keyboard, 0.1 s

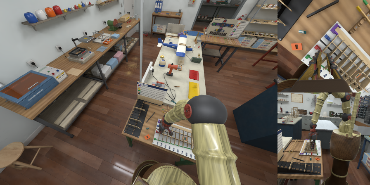R 220 945 283, 1 100 0, 90 -1 44, 17. Base. Camera 1040, 0 78 62, 100 0 0

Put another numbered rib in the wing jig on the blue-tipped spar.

> a23 w6 q4
